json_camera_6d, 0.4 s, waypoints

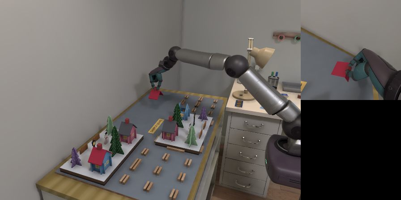R 29 -74 1396, 0 92 39, -84 -21 50, 4, tips 14 31 124, 16 55 126, 7 43 66, -10 40 59, -21 40 54. Base. Camera 631, 0 -92 -39
{"arm": {"position": [0.029, -0.074, 1.396], "rotation": [-0.540, 0.331, -0.774, -0.842, -0.213, 0.496], "gripper": 0.004, "thumb": [0.014, 0.031, 0.124], "index": [0.016, 0.055, 0.126], "middle": [0.007, 0.043, 0.066], "ring": [-0.010, 0.040, 0.059], "little": [-0.021, 0.040, 0.054]}, "base": [0.000, 0.000, 0.000]}

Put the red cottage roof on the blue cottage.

{"arm": {"position": [0.105, -0.082, 1.311], "rotation": [-0.491, 0.344, -0.800, -0.871, -0.196, 0.450], "gripper": 0.000, "thumb": [0.015, 0.039, 0.122], "index": [0.017, 0.047, 0.124], "middle": [0.007, 0.044, 0.065], "ring": [-0.010, 0.043, 0.057], "little": [-0.021, 0.041, 0.052]}, "base": [0.000, 0.000, 0.000]}
